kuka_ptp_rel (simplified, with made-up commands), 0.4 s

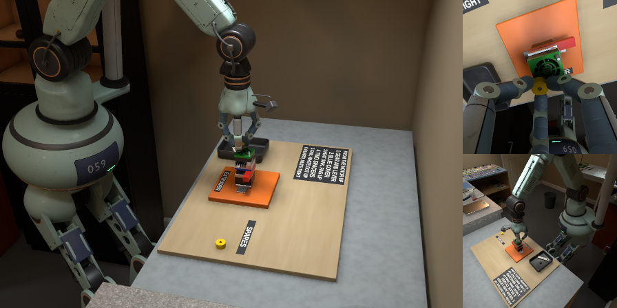R joints -18 23 106 -5 42 135, 435 146 134, 1 0 -100, -41 -91 0, 16, tips 0 -17 146, 14 9 146, -11 8 146. Torso joints 251. Base. Camera 1110 -698 717, -56 67 -49, 78 63 -3

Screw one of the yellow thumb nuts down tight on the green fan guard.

PTP_REL {A1 -0.14, A2 0.24, A3 -0.44, A4 -0.02, A5 0.44, A6 25.33}
GRIP(1.6)
